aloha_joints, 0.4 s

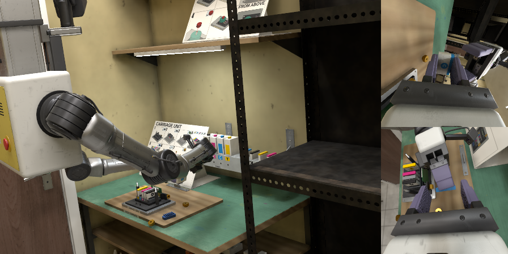R joints 48 -8 -32 44 70 -71 103, 612 118 153, -7 81 -58, 100 8 0, 65. L joints 31 21 -26 62 100 -64 1, 611 152 111, 25 -91 -34, 3 -34 94, 29. Torso joints 493. Base. Camera -376 -1344 678, 57 80 -20, 80 -59 -10
[0.546, 0.362, -0.445, 1.077, 1.750, -1.113, 0.016, 0.31, 0.834, -0.143, -0.551, 0.771, 1.225, -1.247, 1.805, 0.69, 0.493, 0.000, 0.000, 0.000]

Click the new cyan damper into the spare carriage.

[0.546, 0.363, -0.445, 1.077, 1.750, -1.114, 0.015, 0.26, 0.852, -0.183, -0.547, 0.674, 1.226, -1.209, 1.751, 0.69, 0.493, 0.000, 0.000, 0.000]
